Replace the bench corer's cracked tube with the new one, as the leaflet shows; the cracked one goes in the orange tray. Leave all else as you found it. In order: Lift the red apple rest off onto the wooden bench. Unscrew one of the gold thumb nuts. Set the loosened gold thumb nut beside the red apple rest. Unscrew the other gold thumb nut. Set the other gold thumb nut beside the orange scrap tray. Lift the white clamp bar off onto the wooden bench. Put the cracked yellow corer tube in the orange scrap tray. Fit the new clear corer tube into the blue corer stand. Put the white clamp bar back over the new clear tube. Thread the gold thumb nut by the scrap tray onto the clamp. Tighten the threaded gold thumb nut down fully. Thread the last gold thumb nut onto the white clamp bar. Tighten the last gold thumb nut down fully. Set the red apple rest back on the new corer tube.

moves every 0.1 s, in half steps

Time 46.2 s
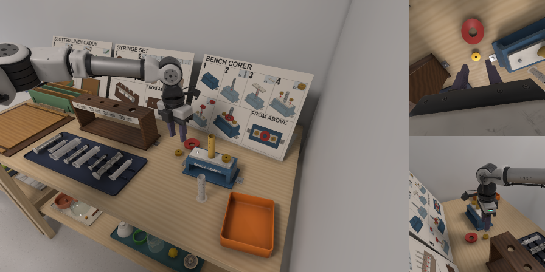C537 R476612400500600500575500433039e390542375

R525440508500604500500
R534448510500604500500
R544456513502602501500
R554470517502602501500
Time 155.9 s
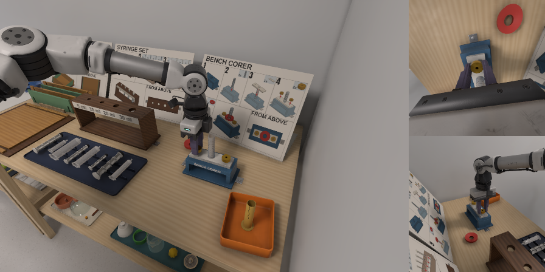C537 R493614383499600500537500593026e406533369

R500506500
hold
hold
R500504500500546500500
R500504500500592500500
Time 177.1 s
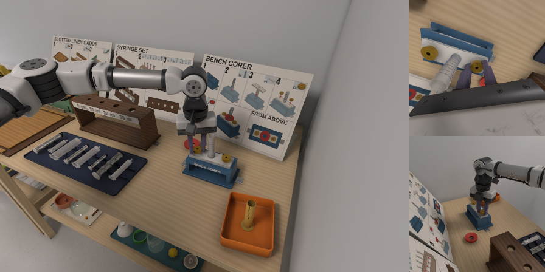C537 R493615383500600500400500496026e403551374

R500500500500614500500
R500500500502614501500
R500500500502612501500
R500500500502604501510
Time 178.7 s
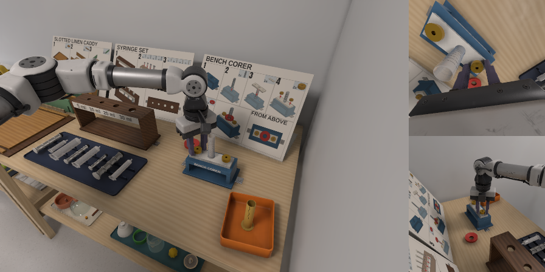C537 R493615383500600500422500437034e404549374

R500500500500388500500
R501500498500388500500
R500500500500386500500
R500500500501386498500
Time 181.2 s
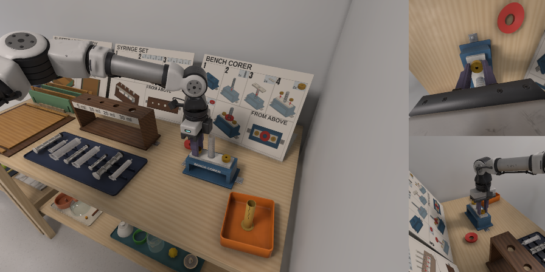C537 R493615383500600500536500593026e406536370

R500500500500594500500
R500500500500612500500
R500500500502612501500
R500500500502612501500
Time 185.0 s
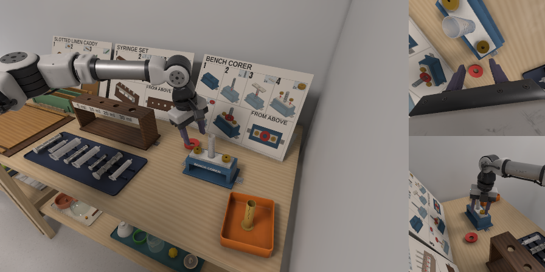C537 R490609394517598512434520428055e391547376

R488510561500404448509
R488516558492406444500
R489524553485410440509e428558502
R491532548480412436500e430584499
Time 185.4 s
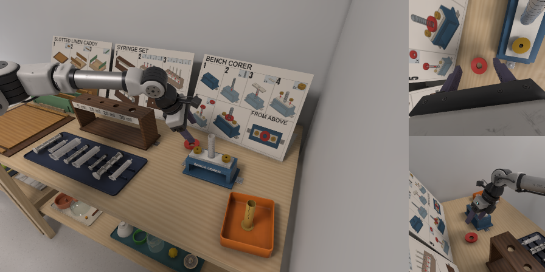C537 R488612407541587528506528404073e375555377

R495540537477422437504
R498546524480440446500
R498546514487460463500
R499534504494482482500
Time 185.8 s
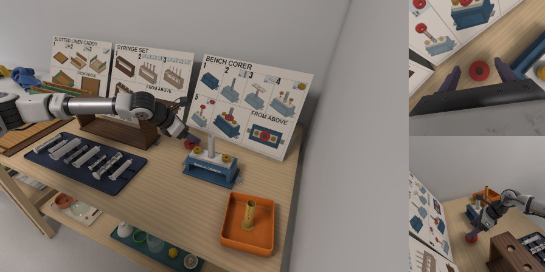C537 R488621412557573539555502416077e366574375

R499520502
R500512500500500500500
hold
R500504500
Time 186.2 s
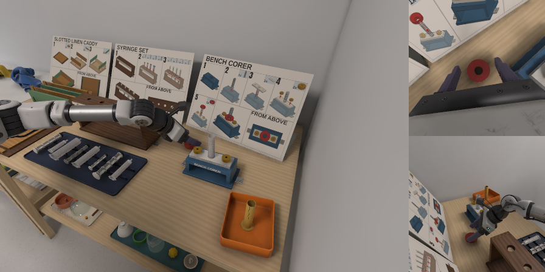C537 R487624413557572539556500417077e365577375

R500502500
hold
hold
R500506500
R500512500500500500492
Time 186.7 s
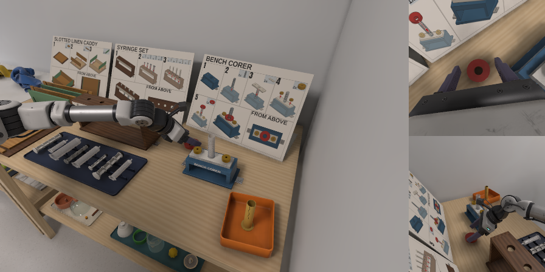C537 R487625413557572539556500417077e365577375

R499520502
R500526503
R500524503
R500516500
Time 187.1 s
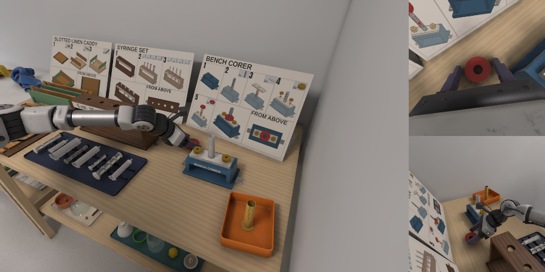C537 R487629413557572539556500417071e365580374

hold
hold
R500500500500500500481
hold
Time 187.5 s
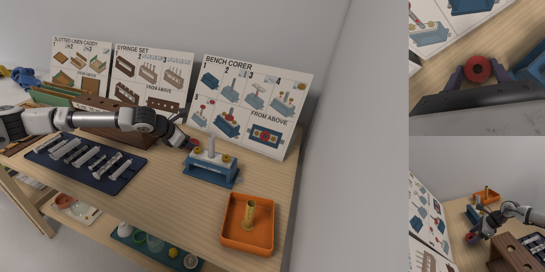C537 R487630413557572539556500417057e365581374

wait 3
R500500500500500500490
hold
hold
R500486500
R501470498
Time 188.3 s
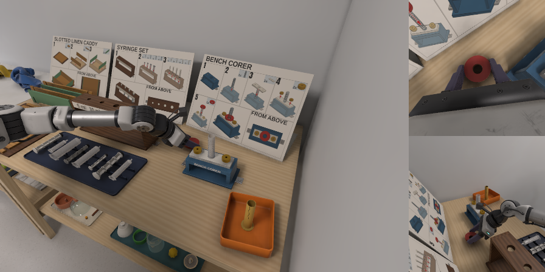C537 R487629413557572540556500417056e365580374

R503442497500504500500e495462506
R505420491500508500500e494446508
R511404481500514500500e496438507
R519400469500520500500
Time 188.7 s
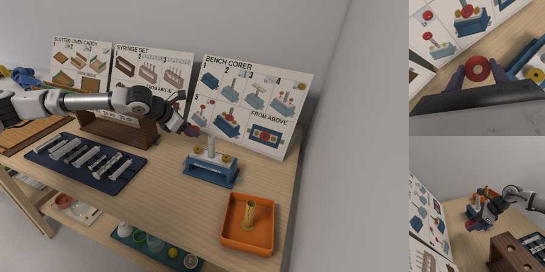C537 R488614411560572536552500414056e365570376

R527404452500522500500
R535414440500524500500
R543428427500524500500
R547442416500522500500
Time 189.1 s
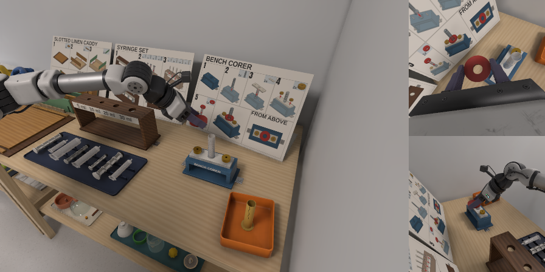C537 R497594396565572524534501406056e368560377

R549456413498520499500
R547466419498518499500
R536490436499512502500
R523508457500508500500
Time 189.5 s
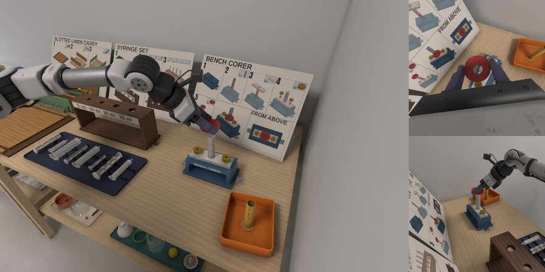C537 R505589381567572517524500403056e376556377

R512514479
R505514494
R500510500
R499506502
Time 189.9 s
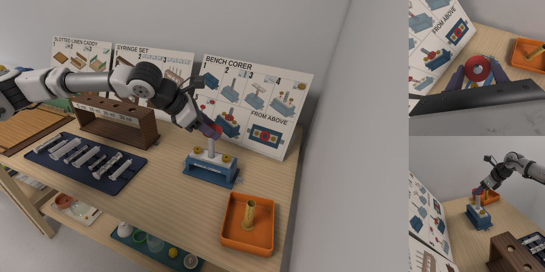C537 R506591379568571516523500403056e377558377

R499504502
hold
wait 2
R499502502
R499504502
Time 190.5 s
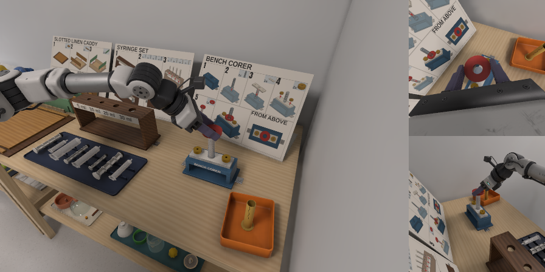C537 R506592379568571516523500403056e377558377

R499508502
R499510502
R500508500
R498506499
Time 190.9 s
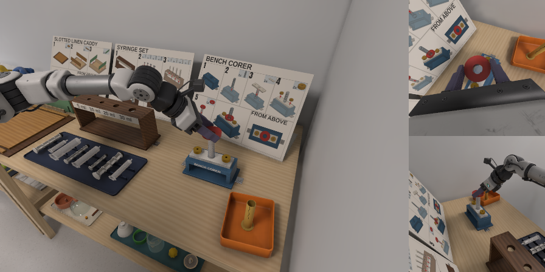C537 R506594379568571516523500403056e377559377

R498504499
R500502500
hold
hold
hold
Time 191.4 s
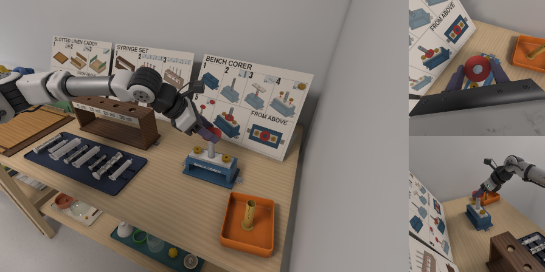C537 R506594379568571516523500403056e376560377

R500516500
R500536500
R500558500
R500570500
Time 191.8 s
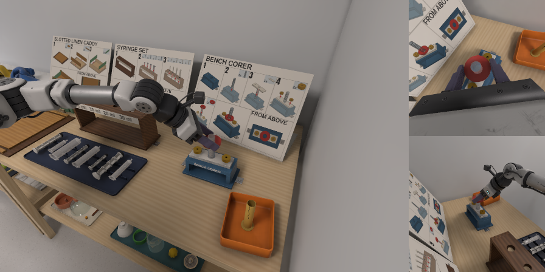C537 R506601379568571516523500403056e376563377

R500566500
R500554500
R500532500
R499514502
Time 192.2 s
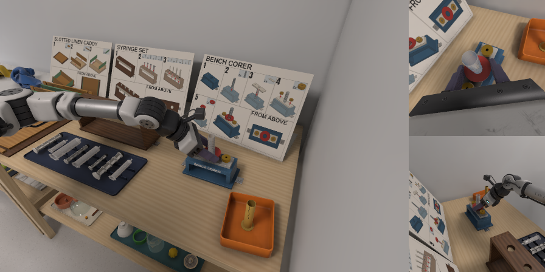C537 R506613379568571516523500403056e376570377

R499504502
hold
hold
R500502500500500500513
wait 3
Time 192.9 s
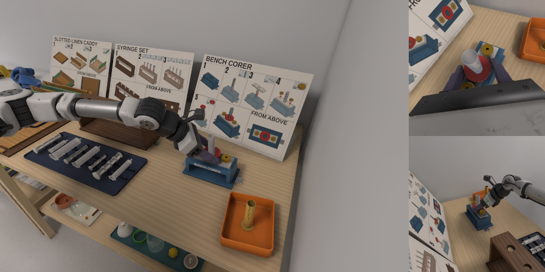C537 R506613379568571516523500403062e376571377

hold
hold
R500492500
R500482500
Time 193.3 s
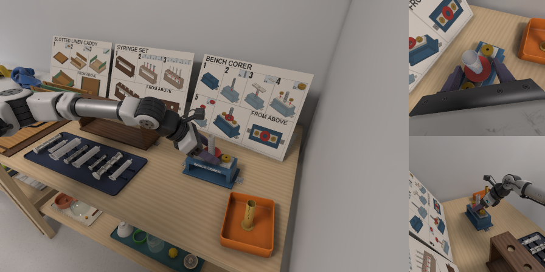C537 R506612379568571516523500403069e376570377

R494464498500500500509
R484442494
R464430490500500500526e470450498
R442428485
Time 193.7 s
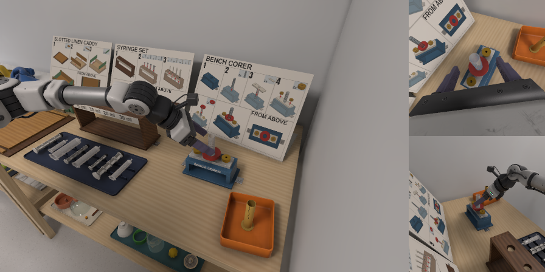C537 R500600378568571516523500403091e372563377

R432434482500500500525
R432446482
R442462485
R461476491499500502500
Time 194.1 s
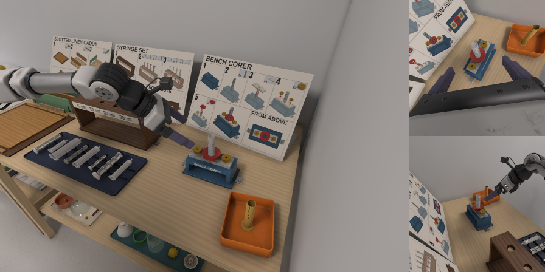C537 R487589375568571516523500403109e359557375

R478488495
hold
hold
hold
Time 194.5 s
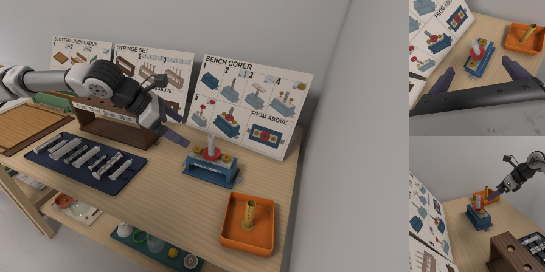C537 R485588374568572516523500403109e356556374

hold
hold
hold
hold
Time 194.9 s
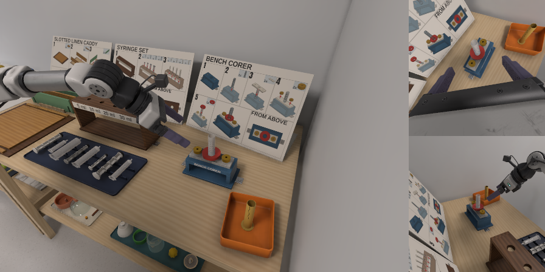C537 R485588374568572516523500403109e356556374

hold
hold
hold
hold
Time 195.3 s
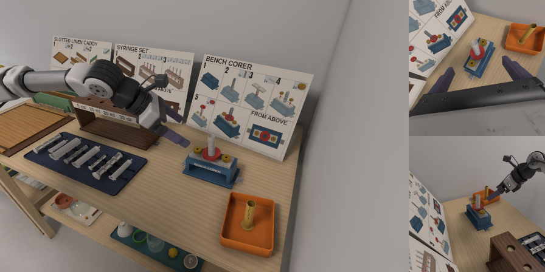C537 R485588374568572516523500403109e356556374

done
